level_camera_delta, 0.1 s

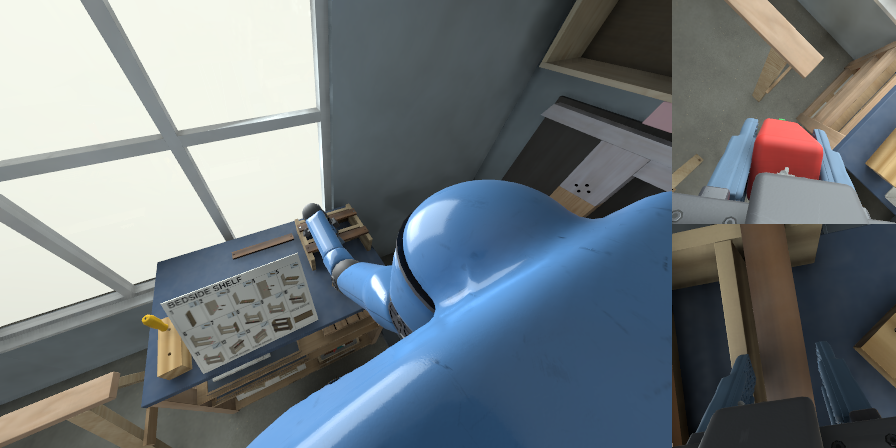R 9 798 632, 44 88 18, 39 -1 -92, 56. L -774 595 -58, -30 93 19, 54 0 84, 46. Base. Head -43 48. Camera 1759, 0 75 66, 100 0 0

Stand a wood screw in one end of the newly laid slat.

R501479498501500502500 L501499500500500500490 B500500500
